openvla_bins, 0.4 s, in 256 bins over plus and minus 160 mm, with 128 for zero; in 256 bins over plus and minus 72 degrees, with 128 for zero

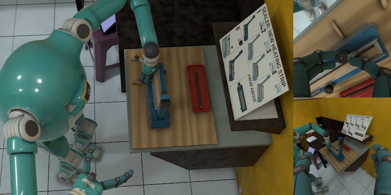R -116 208 1316, 53 -56 63, 82 54 -21, 126, tips 0 -75 146, 12 74 147, -12 74 147. L 15 -97 1977, -2 45 89, 56 -73 39, 25, tips 0 22 129, 12 -21 130, -12 -20 130. Base. Camera 1816, 2 -45 -89

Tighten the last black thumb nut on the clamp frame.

128 128 128 128 128 128 255 128 128 128 128 128 128 128 128 128 128 128 129 129 104 80 51 128 128 128 128 128 128 128 128 128 128 128 128
